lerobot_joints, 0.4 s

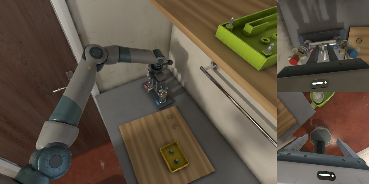R joints 109 14 -72 123 -62 98 -66, 362 3 328, 0 0 -100, 0 -100 0, 128. L joints 43 107 -75 70 113 -67 9, 239 885 71, 0 0 -100, 75 -66 0, 34. Torso joints 684. Camera 431 201 956, -26 55 -79, 93 36 -5
{"right_j1.pos": 109.0, "right_j2.pos": 14.4, "right_j3.pos": -71.9, "right_j4.pos": 123.2, "right_j5.pos": -62.0, "right_j6.pos": 97.8, "right_j7.pos": -66.2, "right_grip.pos": 100, "left_j1.pos": 43.4, "left_j2.pos": 106.7, "left_j3.pos": -74.7, "left_j4.pos": 70.1, "left_j5.pos": 113.3, "left_j6.pos": -67.0, "left_j7.pos": 9.4, "left_grip.pos": 27, "t1.pos": 683.7}

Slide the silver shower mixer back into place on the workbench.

{"right_j1.pos": 109.0, "right_j2.pos": 14.3, "right_j3.pos": -72.0, "right_j4.pos": 123.1, "right_j5.pos": -62.0, "right_j6.pos": 97.9, "right_j7.pos": -66.2, "right_grip.pos": 100, "left_j1.pos": 43.3, "left_j2.pos": 106.5, "left_j3.pos": -74.9, "left_j4.pos": 70.1, "left_j5.pos": 113.3, "left_j6.pos": -66.7, "left_j7.pos": 9.7, "left_grip.pos": 0, "t1.pos": 683.7}
